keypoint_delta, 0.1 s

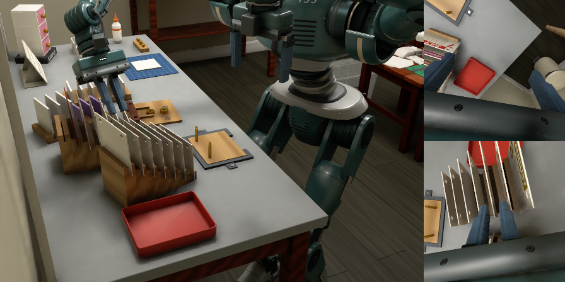R -209 477 959, 36 82 -44, -78 0 -63, 16. L 96 362 909, 0 100 0, 73 0 -68, 110. Base. Camera 1464, 0 51 86, 100 0 0

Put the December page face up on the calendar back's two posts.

R507506496499500500499500499 L500500500 B500500500
